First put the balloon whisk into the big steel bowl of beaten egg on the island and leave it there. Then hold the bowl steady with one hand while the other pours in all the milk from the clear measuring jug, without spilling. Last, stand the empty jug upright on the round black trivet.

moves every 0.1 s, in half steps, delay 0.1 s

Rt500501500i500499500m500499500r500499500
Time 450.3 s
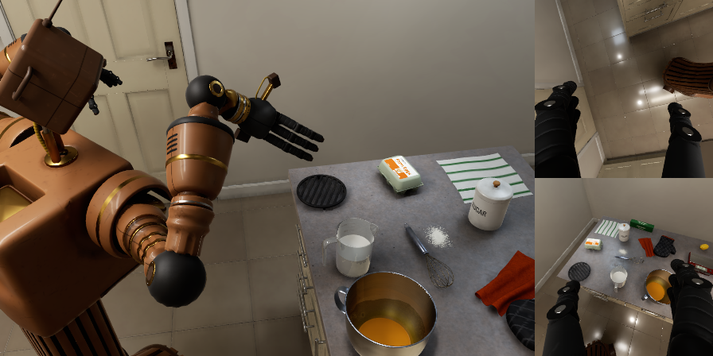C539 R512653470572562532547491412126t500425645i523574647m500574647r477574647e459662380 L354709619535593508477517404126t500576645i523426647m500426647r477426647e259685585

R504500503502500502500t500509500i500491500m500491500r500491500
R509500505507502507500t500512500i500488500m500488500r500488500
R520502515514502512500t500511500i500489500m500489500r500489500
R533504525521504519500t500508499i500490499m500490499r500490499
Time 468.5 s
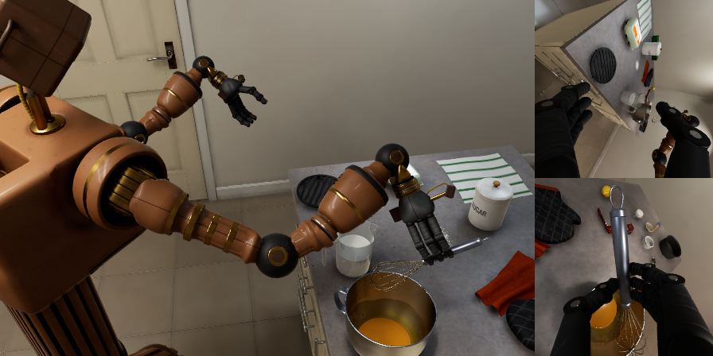C539 R590713430537566434458448425012t500485644i523515646m500515646r477515646e500705428 L485725610573555461548417472095t500557645i523444647m500444647r477444647e386721575

R490510454507530491500 L509500491
R488510456507528491500
R487510462505524491500
R490508472505520493500
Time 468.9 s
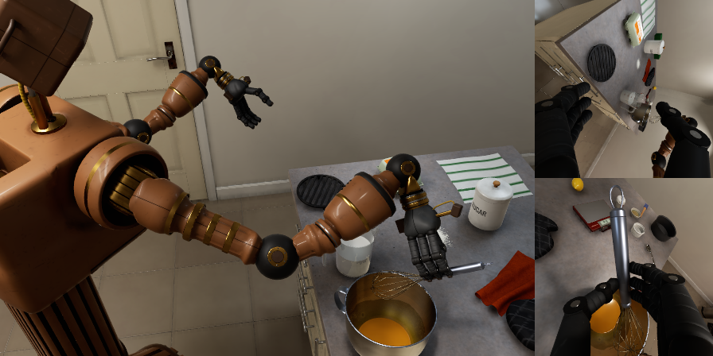C539 R588716420526567430439456434012t500485644i523515646m500515646r477515646e500702424 L488725608572556460549417473095t500557645i523444647m500444647r477444647e388720574

R494506483505514497500
R497504490502508498500
R499502494
hold
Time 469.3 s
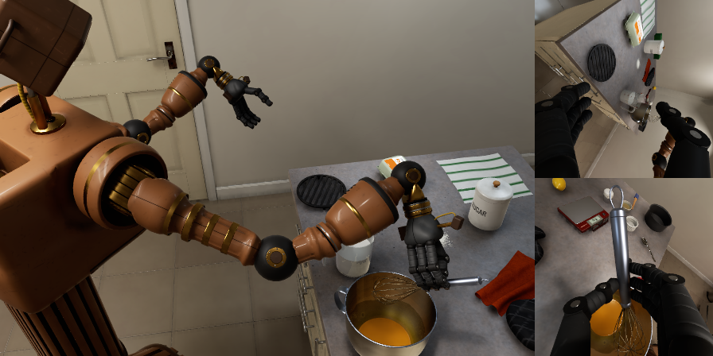C539 R587717416522568430431460439012t500485644i523515646m500515646r477515646e500702423 L487725609572556460549417473095t500557645i523444647m500444647r477444647e388720574

L498498500
hold
hold
hold
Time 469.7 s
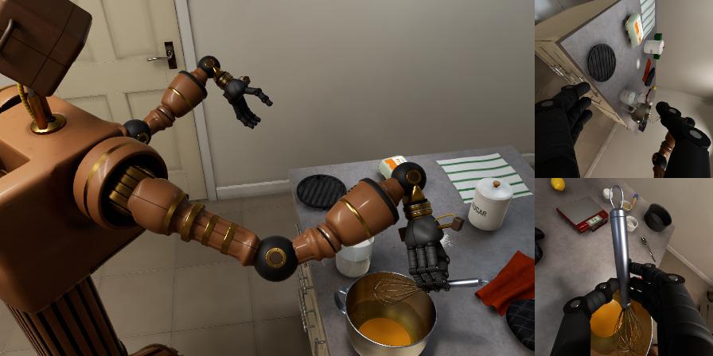C539 R587717416522568430431460439012t500485644i523515646m500515646r477515646e500702423 L487725609573556460549417473095t500557645i523444647m500444647r477444647e388720575

R498506502498500498500
R493514503497500493500
R487526504495500491500 L498498498
R484540510494500487500 L498498500
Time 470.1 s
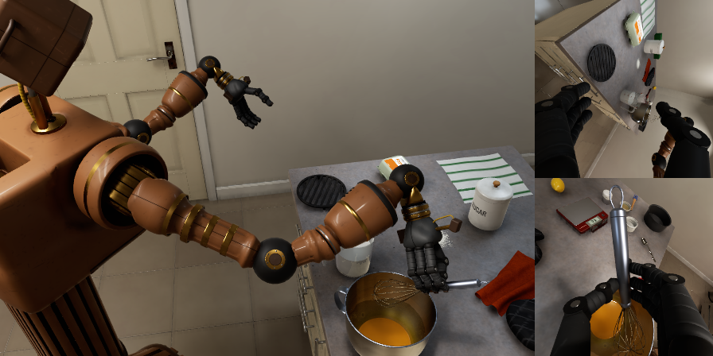C539 R586720416524566429430461440012t500485644i523515646m500515646r477515646e498703420 L488725608572556460549417473095t500557645i523444647m500444647r477444647e388720574

R482556516492500485500 L498500502
R480568515490500482500
R480572513490500482500
R482572510492500485500
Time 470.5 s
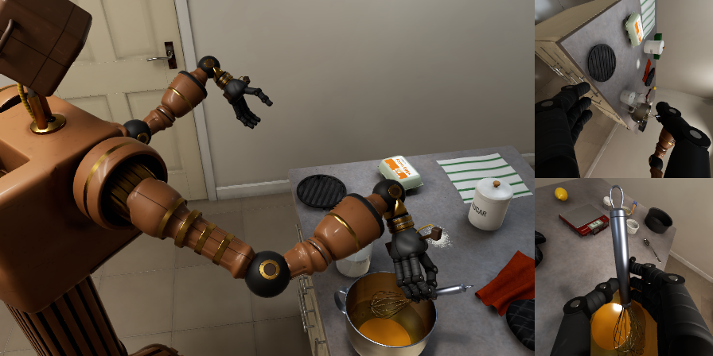C539 R583733419532557424426466443012t500485644i523515646m500515646r477515646e493709415 L487726609573556460549417473095t500557645i523444647m500444647r477444647e388720575

R485568506494500487500
R488562502495500489500 L500498498
R490552503497500493500
R493542503
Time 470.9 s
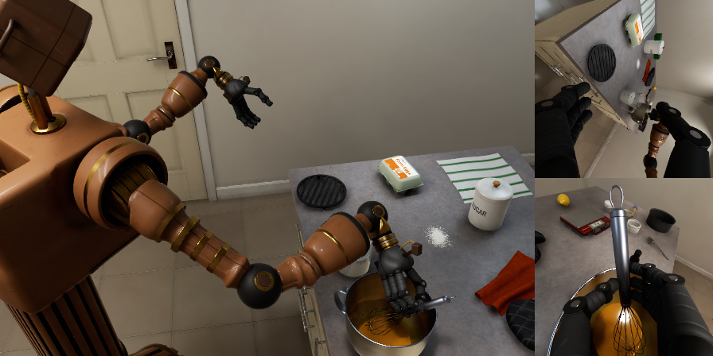C539 R580748421537551422423470444012t500485644i523515646m500515646r477515646e489717416 L487725608572556460549417473095t500557645i523444647m500444647r477444647e388720574

R498530502498500498500
R500522500
R498514500
R498506500
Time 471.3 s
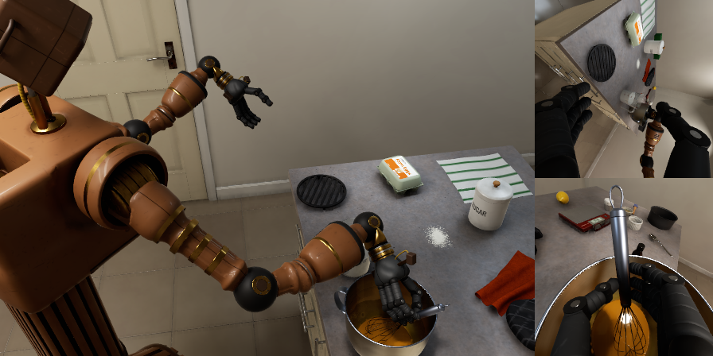C539 R580754421538549421422471444012t500485644i523515646m500515646r477515646e487721418 L488725608572556460549417473095t500557645i523444647m500444647r477444647e388720574

hold
hold
hold
hold
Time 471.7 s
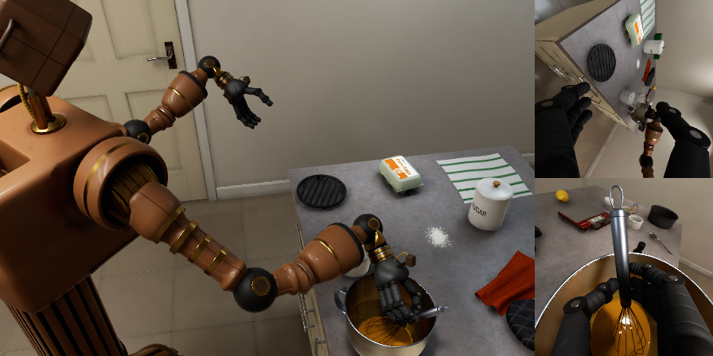C539 R579755421538549422422471444012t500485644i523515646m500515646r477515646e487721418 L488725608572556460549417473095t500557645i523444647m500444647r477444647e388720574

hold
R496498499
R498498502 L498498500
L500500502
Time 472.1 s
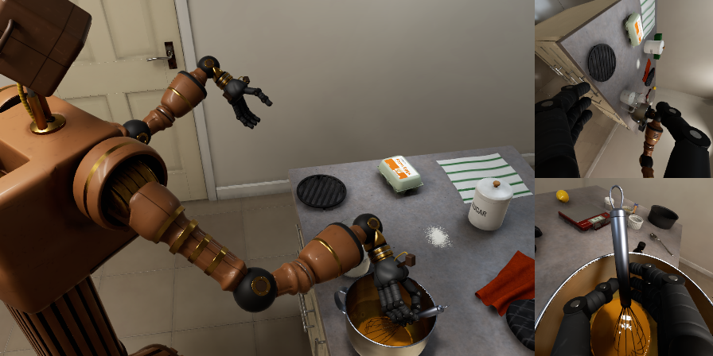C539 R579755421538549422422471444012t500485644i523515646m500515646r477515646e487721418 L487725608573556460549417473095t500557645i523444647m500444647r477444647e387720574

R500500500 L502502502
hold
hold
Rt500507497i500495498m500496498r500496498
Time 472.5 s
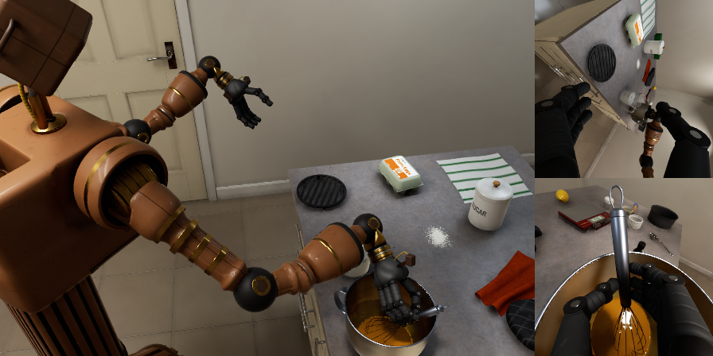C539 R579755421538549422422471444012t500485644i523515646m500515646r477515646e487721418 L488726609572556460549417473095t500557645i523444647m500444647r477444647e388720575

Rt500501500i500499500m500499500r500499500
Rt500499500i500501500m500501500r500501500
Rt500498500i500503500m500503500r500503500
Rt500497500i500504500m500504500r500504500
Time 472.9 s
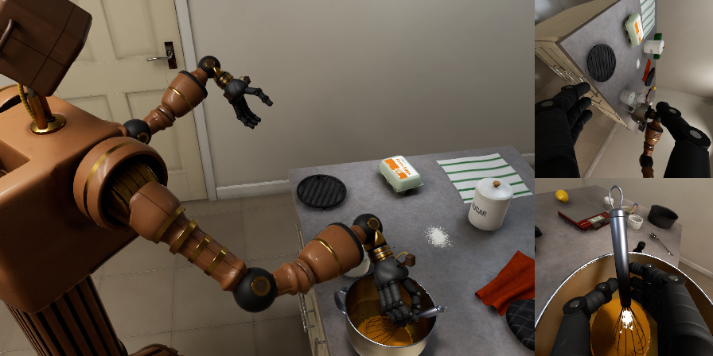C539 R579755421538549422422471444015t500483645i523516647m500516646r477516646e487721418 L488725609572556460549417473095t500557645i523444647m500444647r477444647e388720575

Rt500492500i500507500m500507500r500507500
Rt500487500i500511500m500511500r500511500
hold
hold
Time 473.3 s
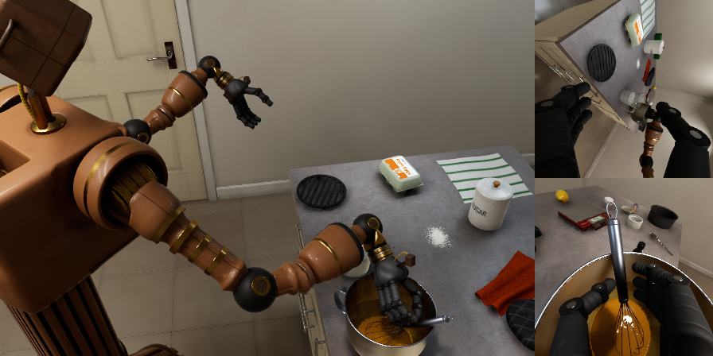C539 R579755421538549421422471444031t500475645i523524647m500524646r477524646e487721418 L488725608572556460549417473095t500557645i523444647m500444647r477444647e388720575

Ri500503500
hold
hold
R500496502
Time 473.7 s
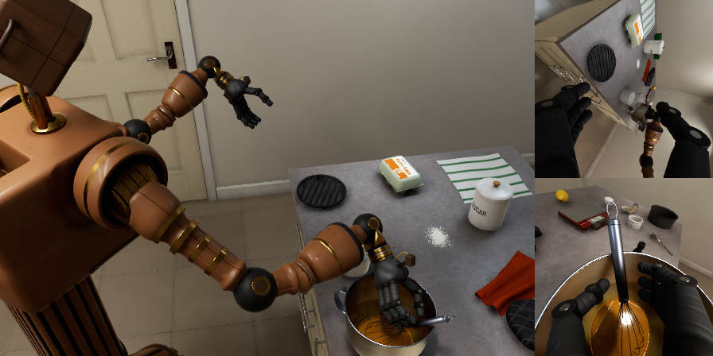C539 R579755421538549421422471444041t500470645i523528646m500528646r477528646e487721418 L488725609572556460549417473095t500557645i523444647m500444647r477444647e388720575

R497490504
R497482508
R494472511
R494462515
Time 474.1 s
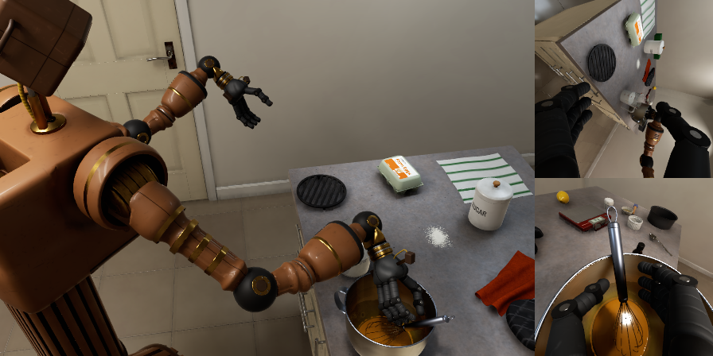C539 R579752423538549422422471444041t500470645i523529646m500528646r477528646e488720418 L487725609572556460549417473095t500557645i523444647m500444647r477444647e388720574

R491452521500500502500
R491444523501498504500
R492444525503494508500
R492450525504490513500
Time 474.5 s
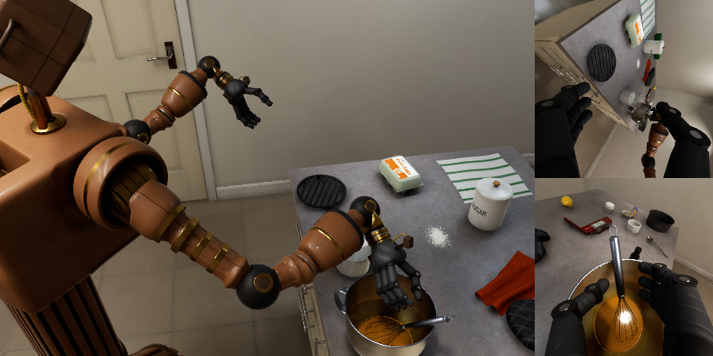C539 R577741427538551423424469443041t500470645i523529646m500528646r477529646e490716417 L487726609573556460549417473095t500557645i523444647m500444647r477444647e388720574

R492458525506488515500
R492468525509484520500
R492478525509482523500
R490488525508480525500
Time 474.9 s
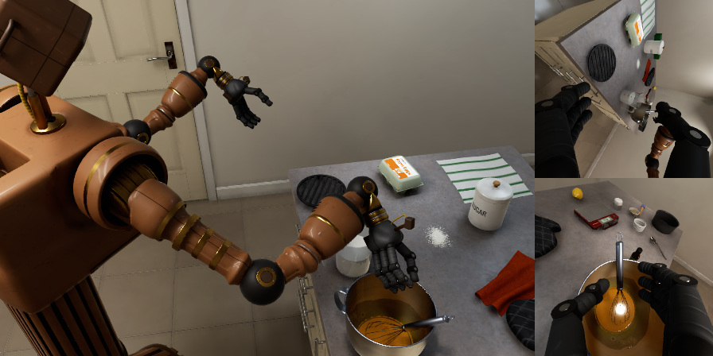C539 R575733433539560430435463433041t500470645i523529646m500528646r477529646e492710415 L487725609573556460549417473095t500557645i523444647m500444647r477444647e388720574

R488494525510478526500
R488496527510478526500
R486502526510478526500
R482506528510476526500
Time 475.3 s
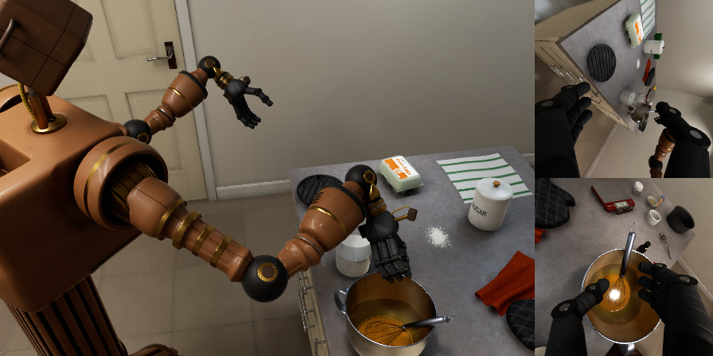C539 R573733439536572440456457421041t500470645i523529646m500528646r477529646e493704412 L488726608572556460549417473095t500557645i523444647m500444647r477444647e388720574

R482510530511476524500 L500498500
R481516534511476524500 L500500502
R479522533511474524500
R477524531509476523500
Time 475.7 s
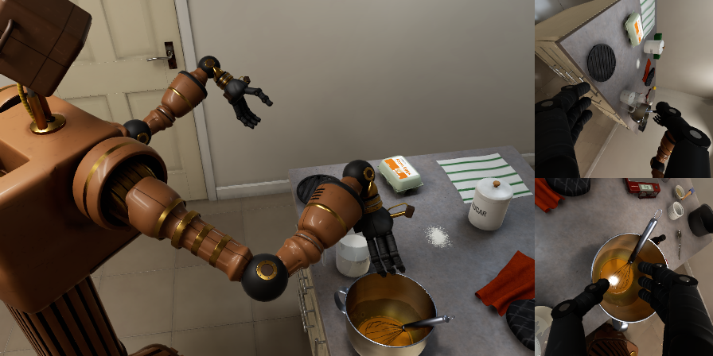C539 R568736447532582453480457412041t500470645i523529646m500528646r477529646e494701410 L487725609573556460549417473095t500557645i523444647m500444647r477444647e388720575

R476524527509478522500 L498498498
R478526523510480518500
R481522517506484515500 L500498498
R486516512505488511500
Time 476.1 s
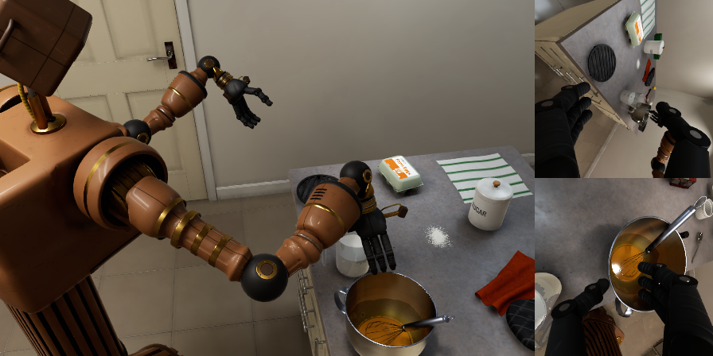C539 R563742453526589463501461408041t500470645i523529646m500528646r477529646e493701410 L487725609573556460549417473095t500557645i523444647m500444647r477444647e388720574

R491512509505492507500
R495506505503496505500
R498502502
hold
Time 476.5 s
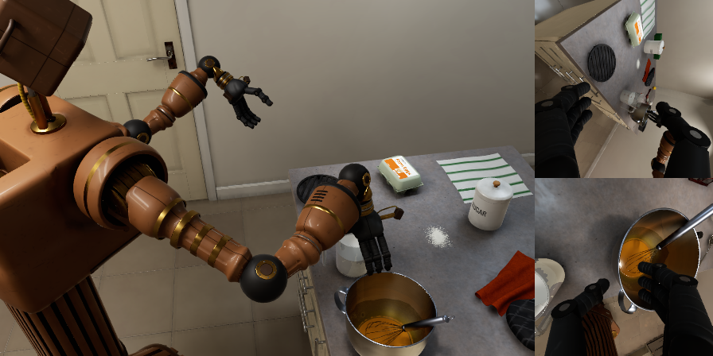C539 R562744455523591467508464407041t500470645i523529646m500528646r477529646e493701409 L487725609573556460549417473095t500557645i523444647m500444647r477444647e388720574

hold
hold
hold
hold
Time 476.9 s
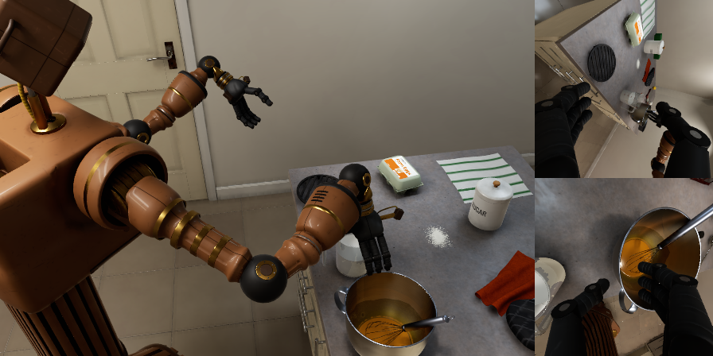C539 R562744455523591467508464407041t500470645i523529646m500528646r477529646e493701409 L487725608573556460549417473095t500557645i523444647m500444647r477444647e388720574

hold
R498500498
hold
hold
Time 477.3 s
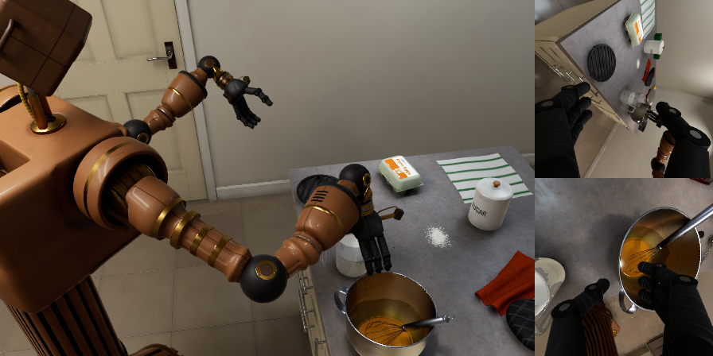C539 R562744454523591466508464407041t500470645i523529646m500528646r477529646e493700409 L487725608573556460549417473095t500557645i523444647m500444647r477444647e388720574

R500498500
Rt500503500i500497500m500497500r500497500
R500506500i500498500m500499500r500499500
R500512498t500502500i500498500m500498500r500498500 L498498498
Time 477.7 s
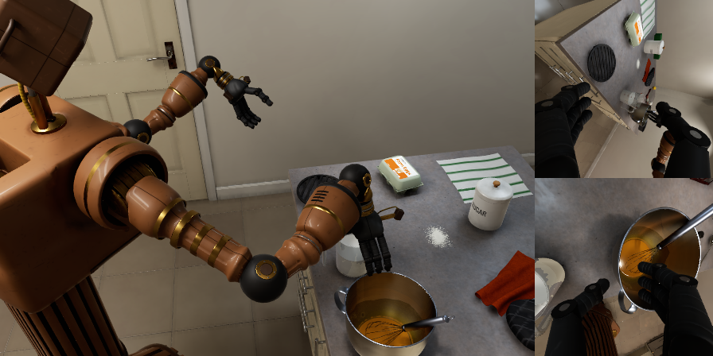C539 R562745455523591466508464407039t500470645i523528646m500527646r477528646e493701409 L487726609573556460549417473095t500557645i523444647m500444647r477444647e387720574

R501522496t500504500i500498500m500498500r500498500
R502532498t500509498i500495499m500495499r500495499 L500498500
R502542498t500501500i500499500m500499500r500499500 L502500500
R503546496
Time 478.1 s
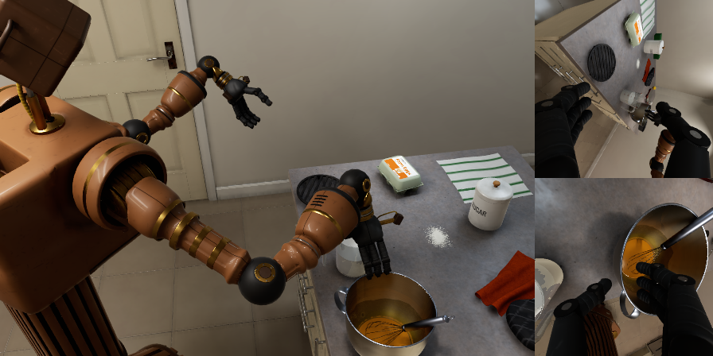C539 R562751454523591467508464407031t500476644i523524646m500524646r477524646e492705410 L487725608573556460549417473095t500557645i523444647m500444647r477444647e387720574

R501546496
R499544496
R499538496
R498532498
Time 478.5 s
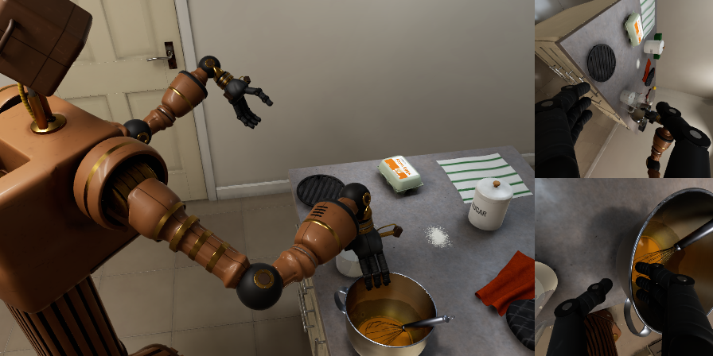C539 R562761453523591466508464407033t500474645i523525646m500525646r477525646e490711411 L488725608572556460549417473095t500557645i523444647m500444647r477444647e388720574

R498524500
R500514500
hold
R498500500
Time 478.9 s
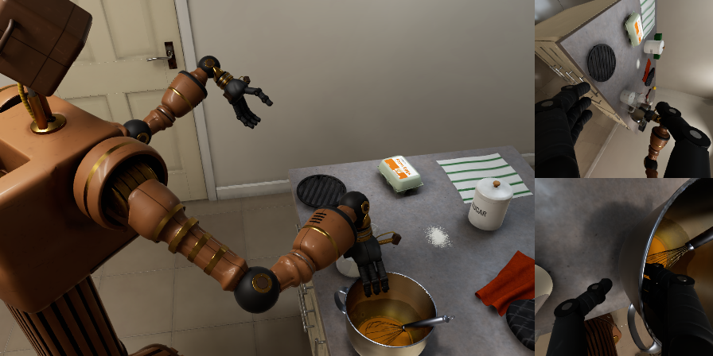C539 R562766453523591466508464407034t500474645i523525646m500525646r477525646e489713412 L487725608572556460549417473095t500557645i523444647m500444647r477444647e388720574

hold
hold
Rt500502500i500497500m500498500r500497500
Rt500504500i500496500m500496500r500496500
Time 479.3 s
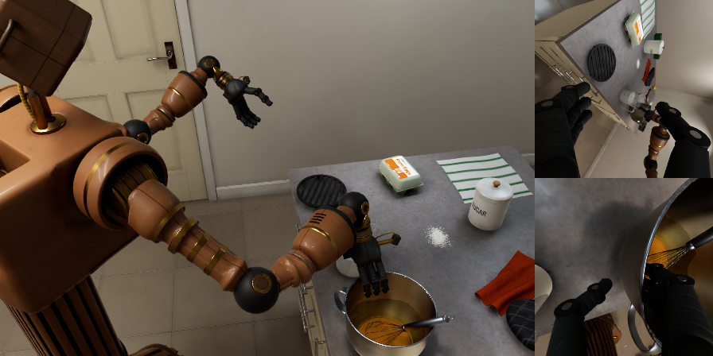C539 R562766453523591466508464407034t500474645i523525646m500525646r477525646e489713412 L487725608573556460549417473095t500557645i523444647m500444647r477444647e388720574

Ri500496500
Rt500504500i500496500m500496500r500496500
Rt500504500i500496500m500496500r500496500
Rt500504500i500496500m500496500r500496500
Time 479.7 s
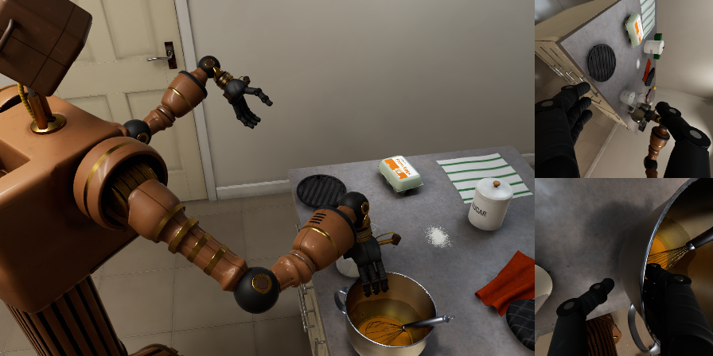C539 R562766453523591466508464407025t500478644i523520646m500521646r477521646e489713412 L487725608573556460549417473095t500557645i523444647m500444647r477444647e388720574

Rt500504500i500496500m500496500r500496500
Rt500504500i500496500m500496500r500496500
Rt500504500i500496500m500496500r500496500
Rt500504500i500496500m500496500r500496500
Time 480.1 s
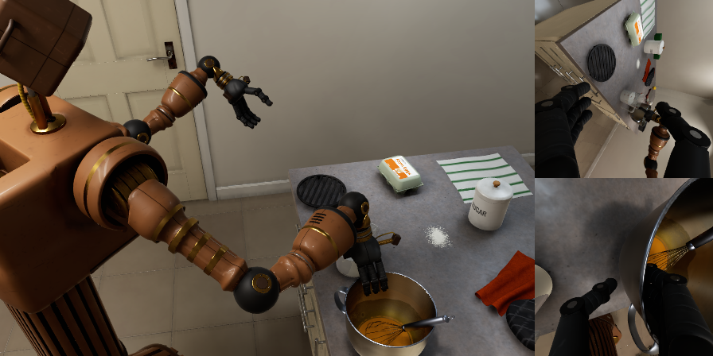C539 R562766453523591466508464407016t500482644i523516646m500516646r477517646e489713412 L487725608573556460549417473095t500557645i523444647m500444647r477444647e388720574

Rt500504500i500496500m500496500r500501500
R500500500t500504500i500495500m500496500r500501500
Rt500504500i500501500m500496500
Rt500504500m500496500
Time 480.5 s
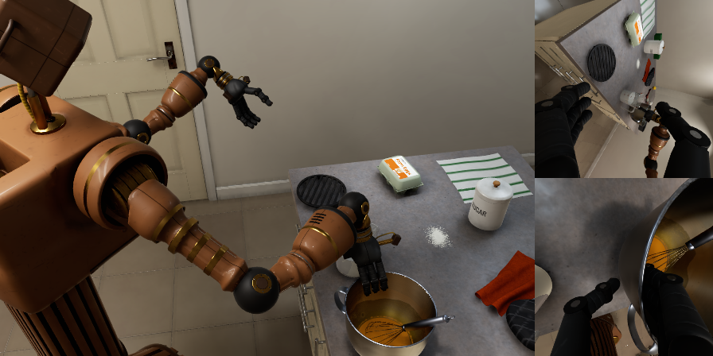C539 R562766453523591466508464407008t500486644i523513647m500512646r477516647e489713412 L487725608573556460549417473095t500557645i523444647m500444647r477444647e388720574

Rt500504500m500501500
Rt500504501m500501500
Rt500504501
Rt500504500
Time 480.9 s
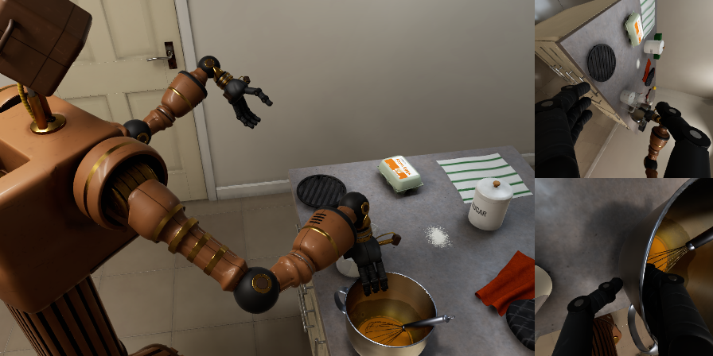C539 R562766453523591467508464407004t500490645i523515647m500513647r477517647e489713412 L487725608573556460549417473095t500557645i523444647m500444647r477444647e388720574

Rt500504498i500496499m500496499r500497499
Rt500513493i500491497m500491497r500492497
Rt500521486i500486494m500486494r500487495
Rt500523484i500485493m500485493r500486494
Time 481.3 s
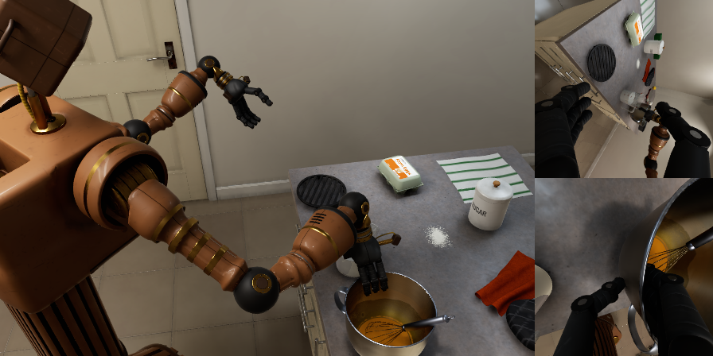C539 R562766453523591466508464407000t500495644i523513646m500511646r477515646e489713412 L487725608573556460549417473095t500557645i523444647m500444647r477444647e388720574

Rt500523485i500485494m500485493r500486495
Rt500522486r500486495
hold
Rt500521487
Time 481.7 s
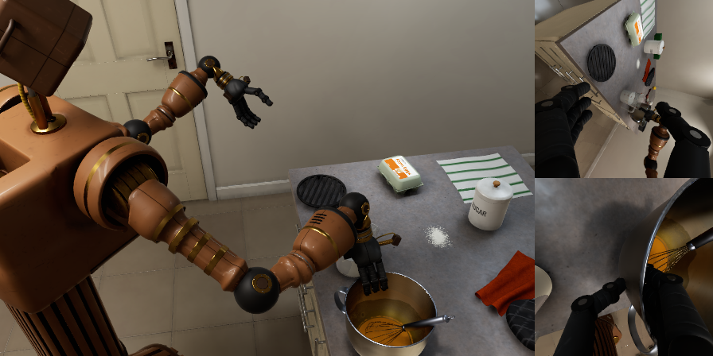C539 R562766453523591467508464407000t500496643i523512646m500510646r477514646e489713411 L487725608572556460549417473095t500557645i523444647m500444647r477444647e388720574

hold
hold
hold
R498496502498500500500
